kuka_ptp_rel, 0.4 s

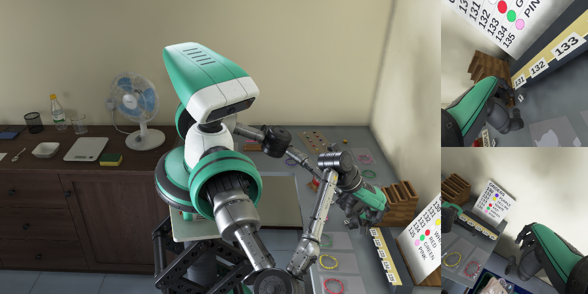R joints 23 72 12 137 66 -103 52, 389 -320 317, 1 1 -100, 97 -26 0, 17, tips 17 24 106, 17 69 108, 6 43 74, -10 40 66, -21 39 60. L joints 74 -9 -94 55 31 -80 67, 559 -86 28, 1 33 -94, -100 3 0, 17, tips 17 -25 106, 17 -69 108, 6 -43 74, -10 -40 67, -22 -39 60. Torso joints 279. Base. Camera -112 -980 1022, 15 83 -53, 98 -19 -3

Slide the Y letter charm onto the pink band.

R: PTP_REL {A1 0.07, A2 0.04, A3 -0.06, A4 0.02, A5 0.03, A6 0.00, A7 0.05}
L: PTP_REL {A1 -1.40, A2 -3.17, A3 -0.16, A4 -7.60, A5 -0.58, A6 4.09, A7 -1.69}
L: GRIP(17.0)
